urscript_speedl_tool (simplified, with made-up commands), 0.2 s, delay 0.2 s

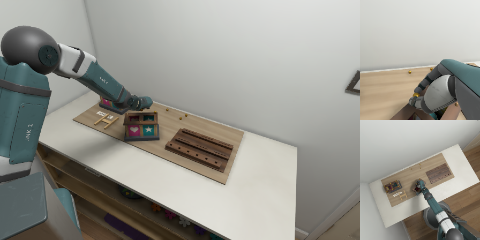R -167 571 811, -28 82 50, 87 -1 49, 3, tips 16 34 125, 16 59 126, 7 45 63. Base. Camera 724, 3 62 79, 100 -4 0

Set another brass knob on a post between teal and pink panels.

speedl(in_tool([0.000, 0.000, 0.000, 0.00, 0.00, 0.00]), a=5)
rq_move(255)
set_thumb([0.000, 0.000, 0.000])
set_index([0.000, 0.000, 0.000])
set_middle([-0.005, 0.001, 0.006])
set_base([0.000, 0.000, 0.00])
